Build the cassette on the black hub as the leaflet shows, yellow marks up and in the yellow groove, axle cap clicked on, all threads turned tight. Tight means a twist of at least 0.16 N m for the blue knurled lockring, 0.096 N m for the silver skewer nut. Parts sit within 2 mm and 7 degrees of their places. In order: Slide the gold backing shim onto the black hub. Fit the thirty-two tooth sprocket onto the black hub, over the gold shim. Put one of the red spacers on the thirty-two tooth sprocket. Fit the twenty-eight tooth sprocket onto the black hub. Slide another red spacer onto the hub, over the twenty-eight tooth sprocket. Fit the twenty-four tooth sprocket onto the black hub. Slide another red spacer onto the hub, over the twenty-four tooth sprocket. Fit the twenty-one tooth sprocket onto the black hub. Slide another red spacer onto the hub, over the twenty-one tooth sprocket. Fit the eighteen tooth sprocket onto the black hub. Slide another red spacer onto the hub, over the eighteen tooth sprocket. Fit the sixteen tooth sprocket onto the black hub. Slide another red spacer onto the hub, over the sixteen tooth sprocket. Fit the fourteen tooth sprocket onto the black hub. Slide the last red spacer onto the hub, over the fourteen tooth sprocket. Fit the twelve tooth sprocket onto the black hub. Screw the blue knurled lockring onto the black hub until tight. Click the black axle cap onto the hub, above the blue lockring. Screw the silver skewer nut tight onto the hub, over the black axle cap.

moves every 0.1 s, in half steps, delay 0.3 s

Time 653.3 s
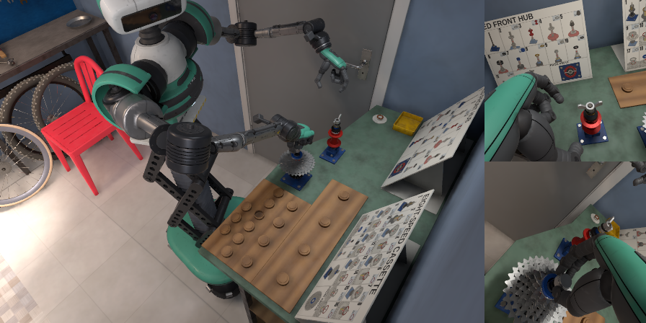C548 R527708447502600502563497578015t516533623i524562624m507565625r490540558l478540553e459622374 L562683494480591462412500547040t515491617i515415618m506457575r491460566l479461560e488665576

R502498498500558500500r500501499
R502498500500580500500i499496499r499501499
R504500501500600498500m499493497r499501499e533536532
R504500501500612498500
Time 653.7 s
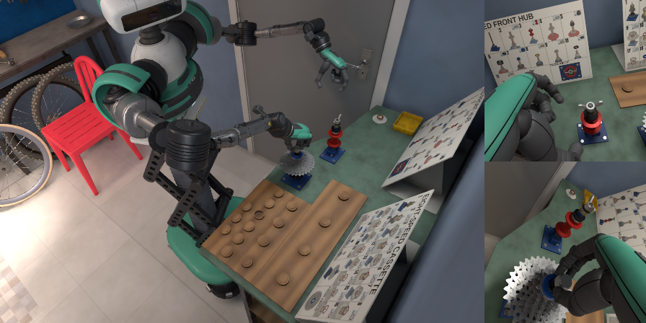C548 R526708447502600501586498551015t515533624i524562625m506565625r490542557l478541551e458623374 L562683494480591462412500547040t515491617i515415618m506457575r491460566l479461560e488665576

R504500499500614500500t499510496r500501500e557526570
R505500497498614500500t500513496i499495498m500493497
R505500497498614500500t500514495e553530586
R503500496498614500500t500515495
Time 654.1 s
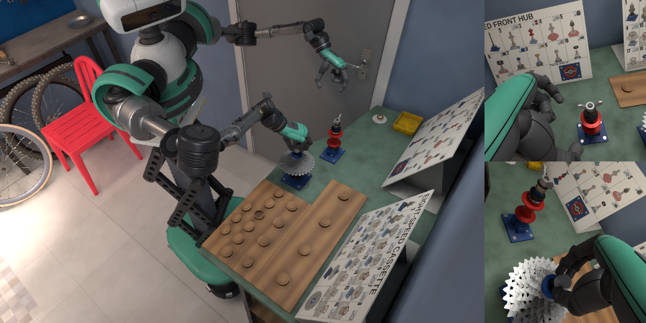C548 R527708448502600500600498499016t516532624i524561625m506564625r490542556l478542551e464631379 L562683494480591462412500547040t515491617i515415618m506457575r491460566l479461560e488665576

R503500496498614500500
R503500494500614502500e527534582
R501500494500610502500e523512579
R499500494500596502500e519486566
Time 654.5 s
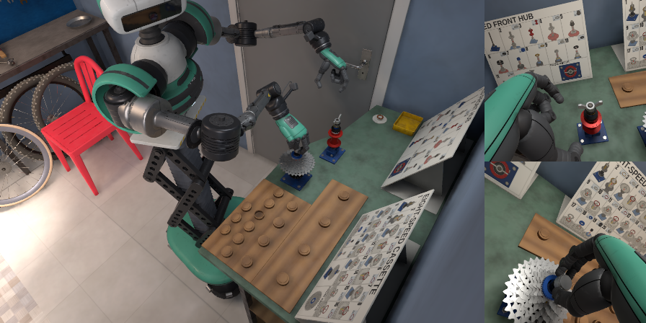C548 R528708448502600499560498420015t515531624i523560624m506563624r490543556l478542551e474638395 L562683495480591462412500547040t515491617i515415618m506457575r491460566l479461560e488665576

R499500494500576500500e514486549
R499500496500542500500
R499500496
R499500496500502502500
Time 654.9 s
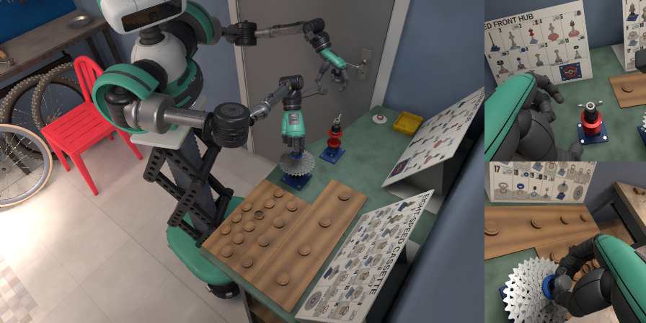C548 R528708447500600498489498401015t515532624i523560624m506563625r490543556l478542551e479641411 L562683495480591462412500547040t515491617i515415618m506457575r491460566l479461560e488665576

hold
hold
R499500496502498500500t501510497i500498499m500496498
R499500496502492500500t500502500i500499500m500499500
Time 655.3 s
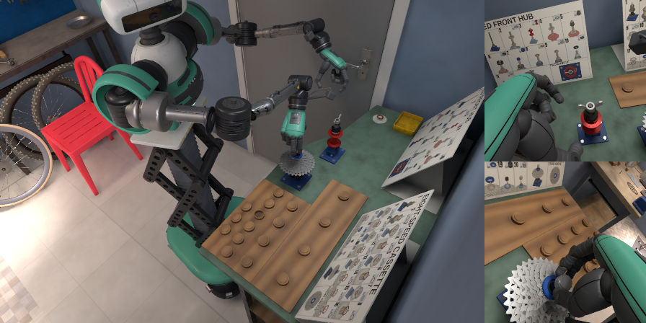C548 R528708447499600497470497405015t514532624i523560624m506563625r490543556l478542551e480641415 L562683494480591462412500547040t515491617i515415618m506457575r491460566l479461560e488666576

R499500496500478500500t500499500i500501500m500501500
R498500498500462500500t500499500i500502500m500502500
R498500500500434500500t500499500i500503500e494472463
R498500500500408502500t499499499i500503500m500503500
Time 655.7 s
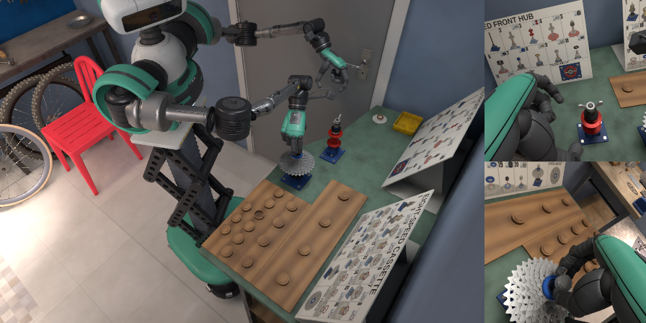C548 R528708447499600497472497404016t515531624i524560624m506564625r490543556l478542551e480641414 L562683494480591462412500547040t515491617i515415618m506457575r491460566l479461560e488666576

R498500500500394502500t499497499i500504500m500503500
R496500501500392502500e477456431
R496500501500392502500t499498500
R496498501500392500500t500499500e462458423
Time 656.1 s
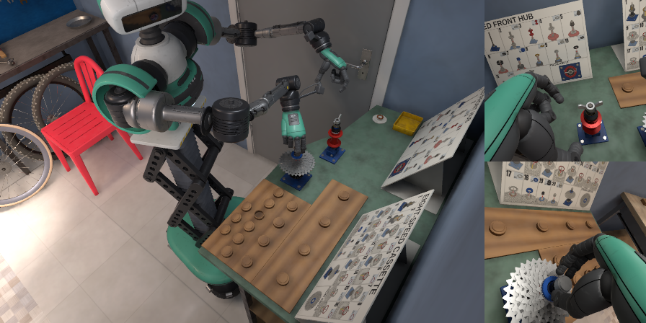C548 R528708447501600497515497401022t515528624i523563624m506566625r490543556l478542551e479636407 L562683494480591462412500547040t515491617i515415618m506457575r491460566l479461560e488665576

R496500501502392500500t500499501i500502501r500498503l501498502
R496498499502392500500i500503501m500501501r500497504l501498505e448470422
R496498497500392502500t501499501i500503501r500499505l500499504
R496498497500392500500r500499503l500499503e449472441
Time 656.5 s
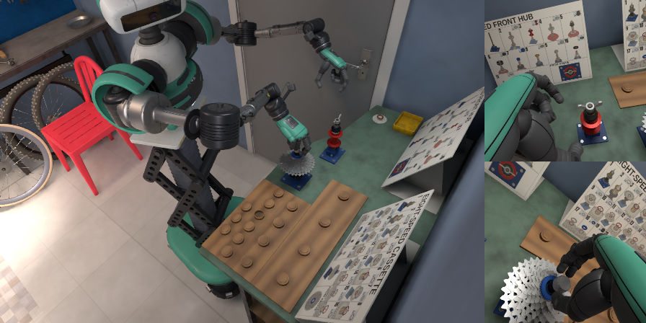C548 R528708447502600497573497432027t514525623i523566624m506568625r490543556l478542551e473627393 L562683494480591462412500547040t515491617i515415618m506457575r491460566l479461560e488665576

R496500497502398500500m500501500r500500502l500500502
R496498497502406502500i500501500r500500502
R498500498502424502500r500500502l501500502e497442516
R504496499504444499500r500500502e506444527
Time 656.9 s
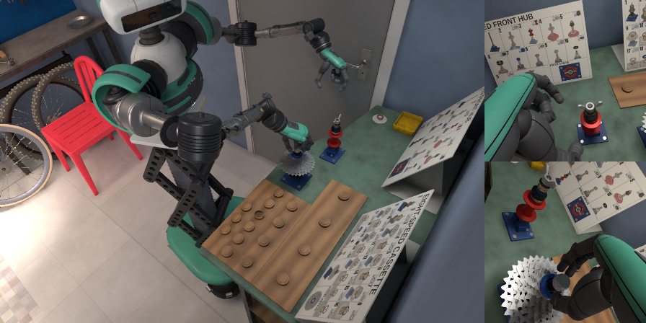C548 R527708447502600499599498511030t515524624i523569625m506569626r490541561l478540555e463622379 L562683494480591462412500547040t515491617i515415618m506457575r491460566l479461560e488665576

R504496499502458498500r500500502l500500502e502476512
R504494499502464498500r500500502l500500502e494524485
R502498498500464500500r500500502
R500500498500462500500e486580463
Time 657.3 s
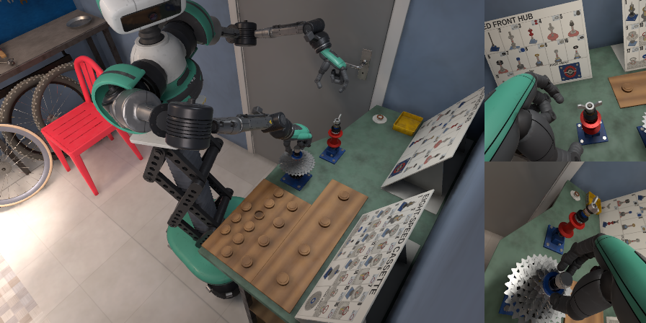C548 R526708447502600501578498562031t515524625i524570625m506570625r490540563l479539558e461612380 L562684494480591462412500547040t515491617i515415618m506457575r491460566l479461560e488665576

R500500500500450500500e487606469
R500500500500434500500e492618485
R500500498500420500500
R501500496500408500500
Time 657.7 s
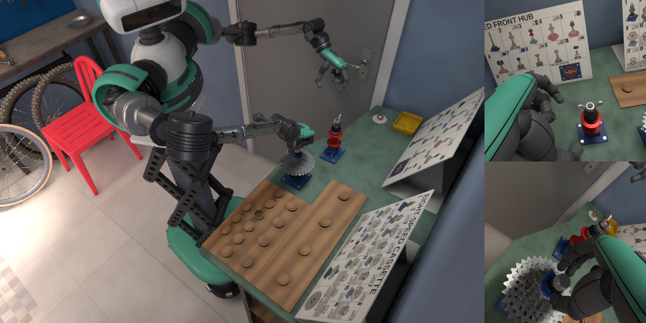C548 R527707447502600501559498580031t515524625i524570625m506570625r490541566l478539560e459621375 L562683494480591462412500547040t515491617i515415618m506457575r491460566l479461560e488665576

R502500498500398500500
R502500500500392502500
R502500502500392502500
R502500500498392500500e563500608
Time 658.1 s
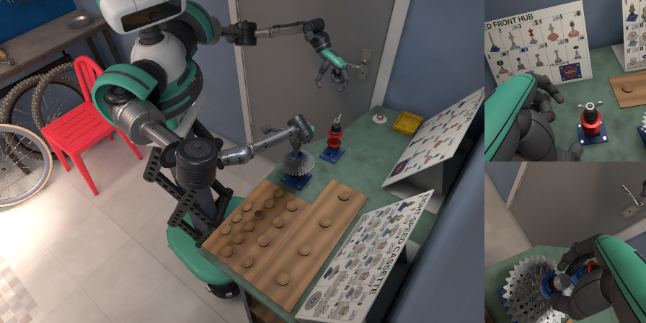C548 R527707446501600502510498600031t515524625i523570625m506570625r490541566l478539560e461639376 L562683494481591462412500547040t515491617i515415618m506457575r491460566l479461560e488665576

R502500500498394500500
R502498500496404499500e543484607
R502498500496424499500
R504496499496456499500
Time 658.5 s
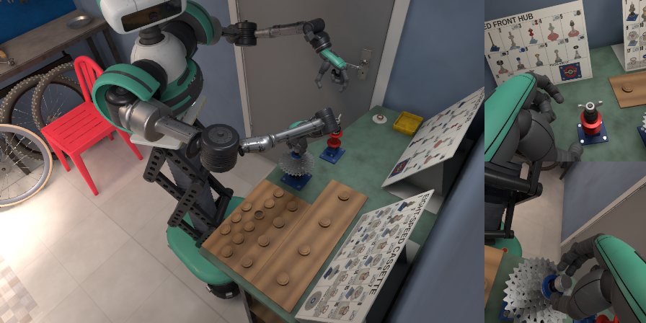C548 R527708446498600504438496579031t515524625i523570625m506570625r490541566l478539560e473644394 L562683494480591462412500547040t515491617i515415618m506457575r491460566l479461560e488665576

hold
hold
hold
R500500500498500498500
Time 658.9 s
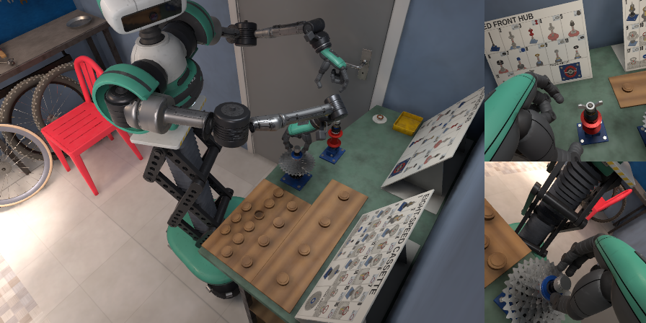C548 R527707447497600503408496538031t515524625i523570625m506570625r490541566l478539560e479642411 L562683494480591462412500547040t515491617i515415618m506457575r491460566l479461560e488665576

R500500500t500504500i500497500m500496500
R500500500498502500500t500506500i500492500m500495500
R500500498500506500500i500496500m500495500
R498500500500512500500t500505500i500495500m500495500
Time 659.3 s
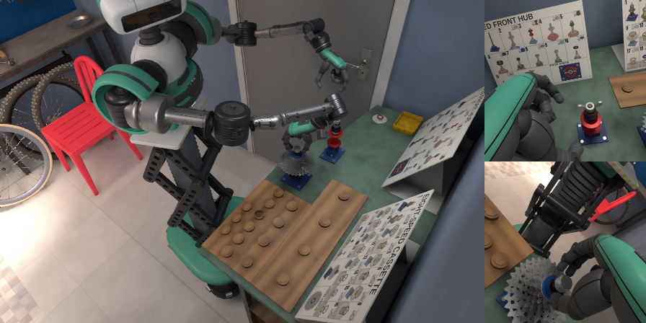C548 R527708446497600502407497536031t515524625i523570625m506570625r490541566l478539560e479642412 L562683494480591462412500547040t515491617i515415618m506457575r491460566l479461560e488665576

R498498500500524500500t500504500i500496500m500495500
R498498500500542500500t500503499i500498500m500498499
R498500498500564498500t501509497i499497499m500496498r500500497l501500497e479498430
R498500500500588498500t502514495i499495498m500493496
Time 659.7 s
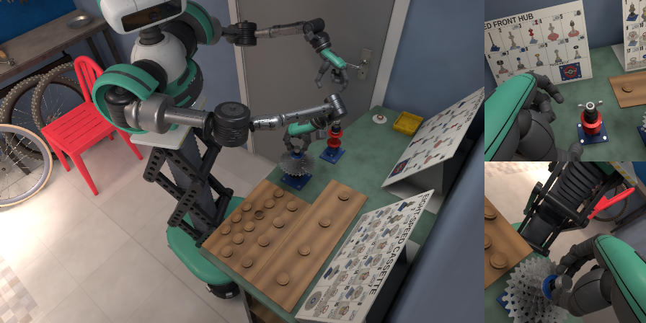C548 R527708446497600501408497538021t515529625i524564625m506566626r490541566l478539560e479642410 L562683494480591462412500547040t515491617i515415618m506457575r491460566l479461560e488665576

R498498500502604498500t502515495r500500497e449494390
R498498500502612498500t501513496i499494498m499492497r500500497l501500497
R498498500502614498500t501514496i499493498m499490497e437480402
R500496502502614498500m499489496r500500497
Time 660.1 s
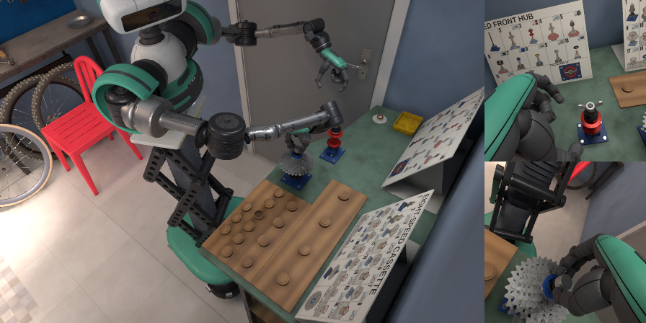C548 R527708446498600501426498568016t515532624i523561625m506565626r490541564l479539558e474642397 L562683494480591462412500547040t515491617i515415618m506457575r491460566l479461560e488665576

R502496502502608498500r500500497l500500498e449448439
R502496500502588498500
R502498498502568498500m500490496r500501497l500500498
R502498498500558498500e496434499 Le500500498
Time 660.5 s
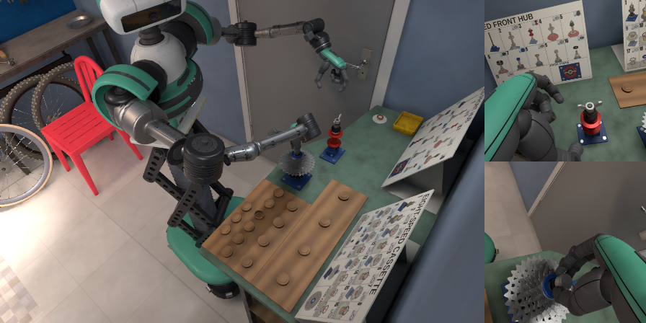C548 R526708447500600501506499600015t515533624i523561625m506565626r490540561l479539555e462639377 L562683494480591462412500547040t515491617i515415618m506457575r491460566l479461560e488665576

R502498498500554498500e503436509
R500498498500554498500r499501499l500501499e499464504
R500498500500554500500e493510491
R500498500500554500500t500512496i499495498m499491496r500501499l500501499e490544486 Le502498500
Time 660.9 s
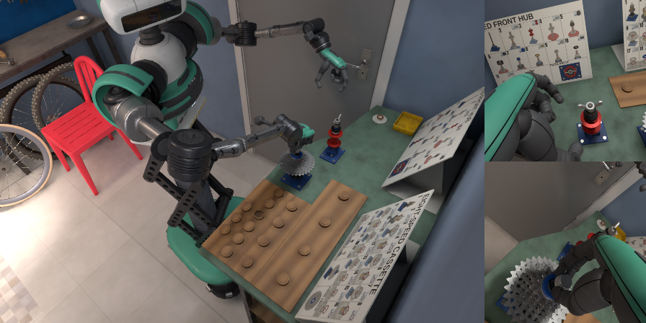C548 R526708447501600502553498585015t516533624i524561625m507564625r490541558l479539553e458627373 L562683494480591462412500547040t515491617i515415618m506457575r491460566l479461560e488666576

R502498498500556500500t501514495i499494498m499490496r500502499l500501499e492558488
R502500498500572500500
R502498498500596498500t500510497i499496499m499492497l500501500
R504498501498610498500t499510497i499495498l500501500e543536546
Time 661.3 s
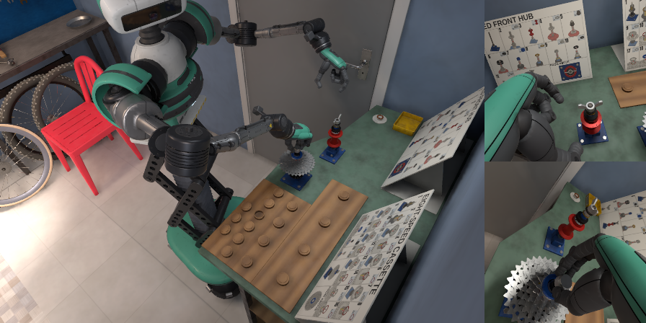C548 R527708448501600501583498555015t516533624i524561625m507564626r490542556l478540552e457626372 L562683494480591462412501547040t515491617i515415618m506457575r491460566l479461560e488665576

R504498499498614498500t499512496i499493498m500491497
R504498499498614500500t499514495m500491496e560528579
R505500497500614500500t500515495e558518587
R503500496498614500500
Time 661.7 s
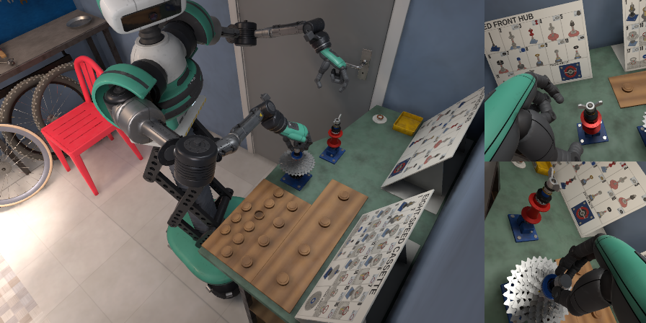C548 R527708448502600500600498496015t516532624i524561625m506564625r490543556l478542551e461637376 L562683495480591462412500547040t515491617i515415618m506457575r491460566l479461560e488665576

R503498496498614500500i499496498e540526588
R501500496500612502500e534516587
R501500494500612502500e532490587
R499500494498602502500e526476575
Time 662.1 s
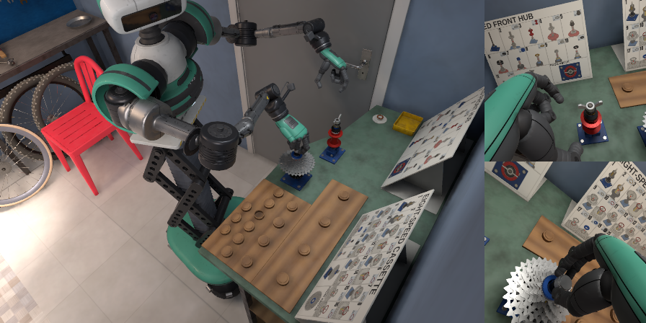C548 R528708447502600499566498425015t515531624i524559625m506563625r490543556l478542551e472642393 L562683494480591462412500547040t515491617i515415618m506457575r491460566l479461560e488665576

R499500494498586500500e520470562
R499500496500556500500e510478536
R499498496500524500500
hold
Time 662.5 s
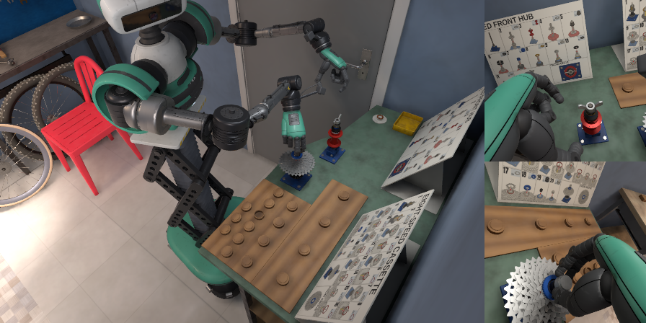C548 R528708447499600498494498400014t515531624i524559624m506563625r490543556l478542551e479642410 L562683494480591462412500547040t515491617i515415618m506457575r491460566l479461560e488665576

hold
R498500498500496500500t501514496m500494498
R498500498500492500500t500506499i500499500m500497499
R498500498500478500500t500499500i500501500m500501500
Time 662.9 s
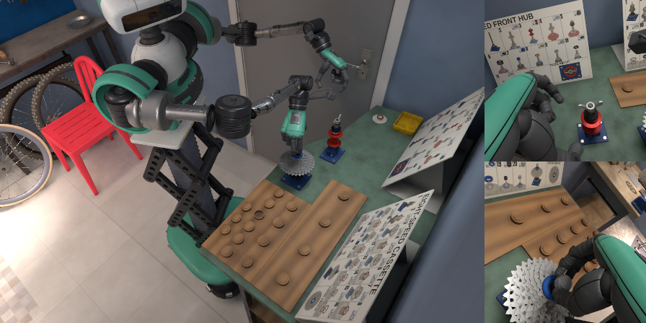C548 R528708447499600497470497405015t515531624i524559624m506563625r490543556l478542551e480639415 L562683494480591462412500547040t515491617i515415618m506457575r491460566l479461560e488665576

R498500498500460500500t500499500i500501500
R498500498500432500500t500498500i500502500m500502500
R498500500500408500500t499499500i500503500m500503500e490458450
R498498500500396500500t499496500i500505500m500505500
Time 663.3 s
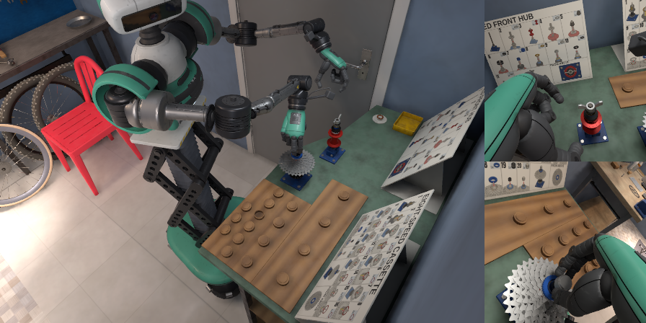C548 R528708447499600497473497404016t515531624i524560624m506563625r490543556l478542551e480639414 L562683494480591462412500547040t515491617i515415618m506457575r491460566l479461560e488665576

R496498501500392500500t499496499i500506500r500500503l500500503
R496500501500392502500t499496499i500506501r500498506l501498505e470458426
R496498501500392502500t500498500m500501500r500496505l501497506
R498498502500392500500r500498505l501499503
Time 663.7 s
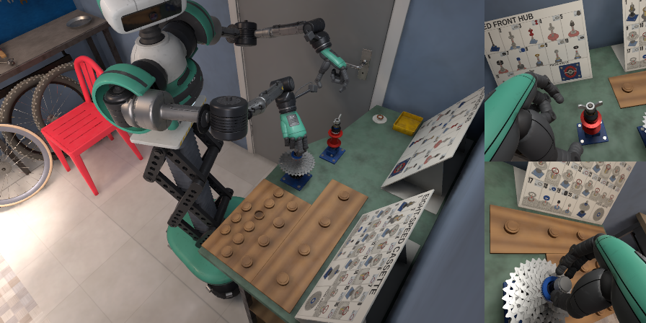C548 R528708447501600497533497406023t516527625i524563624m506567625r490543556l478542551e478632404 L562683494480591462412500547040t515491617i515415618m506457575r491460566l479461560e488665576

R496498501502392500500i500501500r500501503l500500502e450470425
R496498499502392500500r500501503l500500502
R496498497502392500500r500500502e451474443
R496496497502398500500
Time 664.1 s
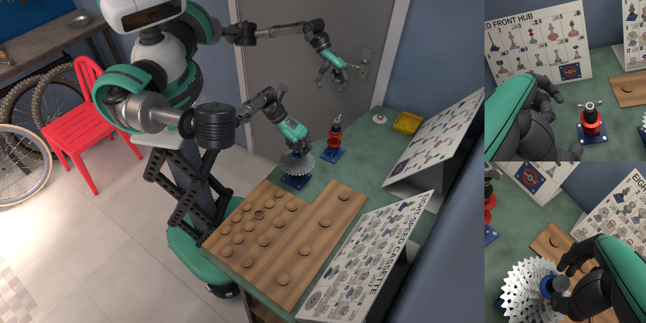C548 R527708447502600498589497455031t515523624i524569625m506569625r490540562l478539557e471625389 L562683494480591462412500547040t515491617i515415618m506457575r491460566l479461560e488665576

R496498497502404500500r500499501l501500501e481444495
R500500498502424500500
R504494499502448498500e507444532
R504494499502466498500e505466521
